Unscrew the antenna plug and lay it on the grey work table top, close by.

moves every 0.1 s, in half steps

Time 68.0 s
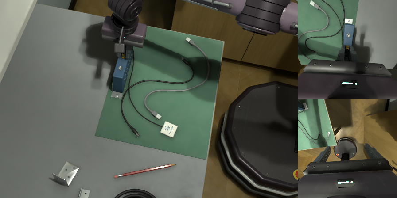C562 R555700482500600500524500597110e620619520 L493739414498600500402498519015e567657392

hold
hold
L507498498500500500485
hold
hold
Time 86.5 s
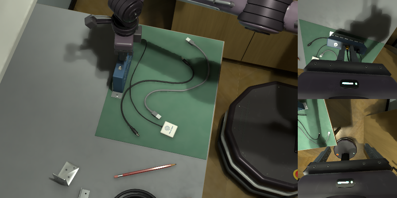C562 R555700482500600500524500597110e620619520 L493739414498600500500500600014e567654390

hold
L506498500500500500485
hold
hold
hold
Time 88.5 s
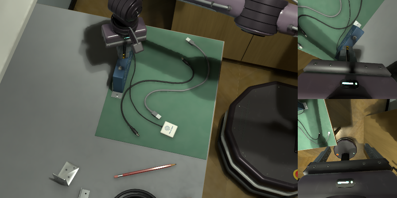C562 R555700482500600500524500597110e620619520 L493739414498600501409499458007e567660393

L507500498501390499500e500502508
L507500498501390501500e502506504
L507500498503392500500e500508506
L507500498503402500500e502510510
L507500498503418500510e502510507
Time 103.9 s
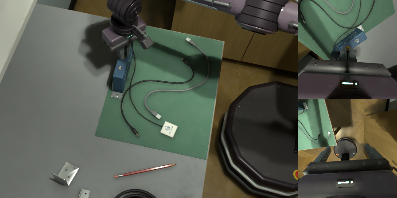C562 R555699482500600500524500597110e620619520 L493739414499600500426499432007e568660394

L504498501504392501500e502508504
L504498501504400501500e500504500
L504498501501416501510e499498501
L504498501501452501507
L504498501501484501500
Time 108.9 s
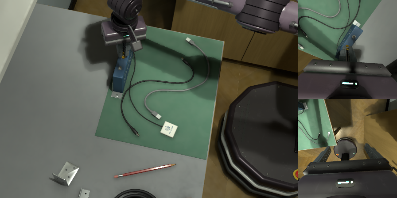C562 R555700482500600500524500597110e620619520 L493738415498600500404498471007e567658393

hold
L507498498
hold
L507490498500504500500
L508476497497510503500
L504468487492522509500
L497472469486540514500
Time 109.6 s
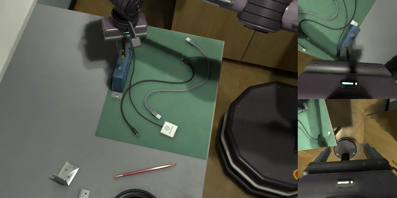C562 R555700482500600500524500597110e620619520 L492734414495600497402494479007e568653390

L491482458483554517500
L485492455482558519500e502478446
L483498454482556519500e502494441
L482500455481556520500e502504435
L482500455481558520500e504508432
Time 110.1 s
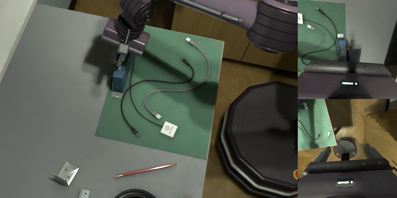C562 R555700482500600500524500597110e620619520 L488732402474596489408479534007e569647372

L484500456482558519500e510502435
L482500458482556519500e513508435
L484500459481556520500e514518430
L482504461481558520500e518530426
L481506462483558520500e520530430
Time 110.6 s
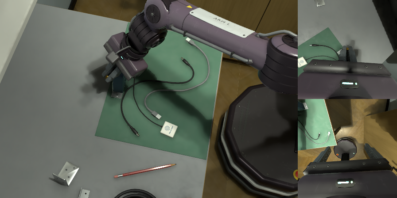C562 R555699482500600500524500597110e620619520 L483732391453588492440475576007e573650351

L479508464482558519500e523528439
L478512468481558520500e523526447
L478518476481558520500e518530459
L477524483481558520500e515534467
L477530492482558519500e511538477
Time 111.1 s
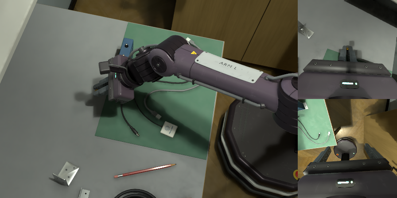C562 R555699482500600500524500597110e620619520 L476737383438578508493485599007e579657337

L477532500483558520500e501538490
L479536508486548517500e492536506
L480542512490530510500
L479548513494514506500
L480554512
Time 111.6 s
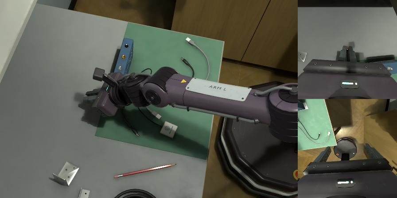C562 R555699482500600500524500597110e620619520 L468749383434571525535500594007e577666338

L487554507
L496548504
L500536503
L501526501
L504516501
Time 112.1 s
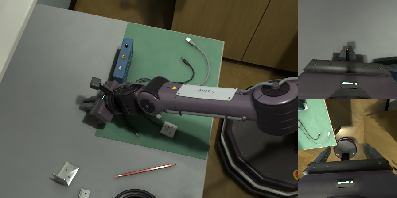C562 R555699482500600500524500597110e620619520 L466761384434571525535500594007e574673344

hold
hold
hold
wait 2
L501496501
L499496501
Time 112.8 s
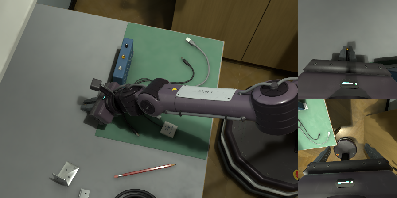C562 R555700482500600500524500597110e620619520 L466763384434571525535500594007e574674344

L499496501500502500500
L501496501
hold
hold
L503496500500500500522
hold
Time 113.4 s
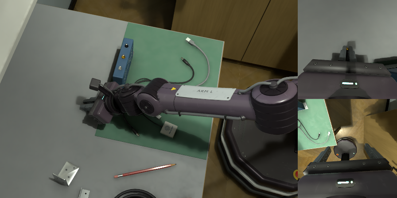C562 R555700482500600500524500597110e620619520 L466762385434571525536500593007e574674345

hold
hold
hold
hold
hold
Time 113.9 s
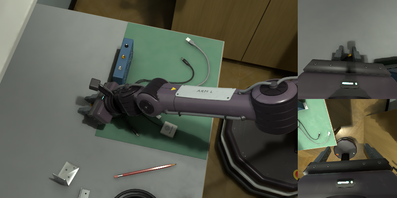C562 R555700482500600500524500597110e620619520 L466762384434571525536500593029e574674345

L503484503
L504466501
L506446500
L510434498
L515422495
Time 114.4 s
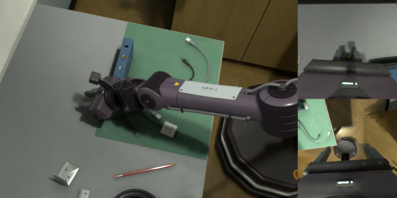C562 R555700482500600500524500597110e620619520 L466752384434571525536500593029e576668341

L524420492e518458473
L528428491
L528438491
L525448494
L520458497
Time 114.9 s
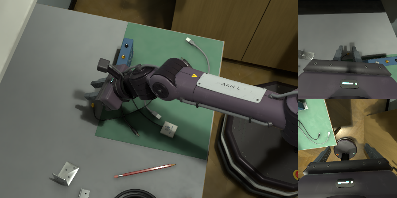C562 R555699482500600500524500597110e620619520 L473734382434571525536500593029e583659331

L513474498
hold
hold
hold
hold
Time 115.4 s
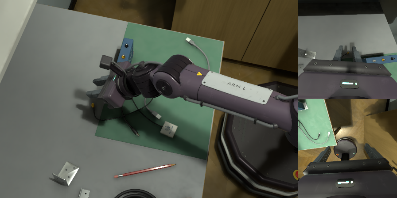C562 R555700482500600500524500597110e620619520 L474731381434571525536500593029e584658330

hold
hold
hold
hold
hold
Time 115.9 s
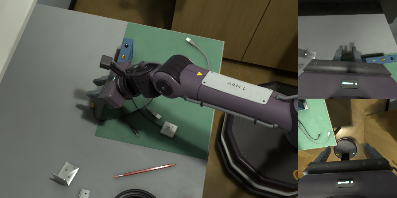C562 R555700482500600500524500597110e620619520 L474731381434571525536500593029e584658330

hold
hold
hold
hold
hold
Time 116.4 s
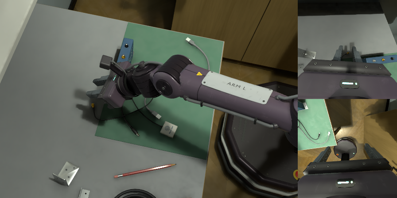C562 R555700482500600500524500597110e620619520 L474731381434571525536500593029e584658330

done
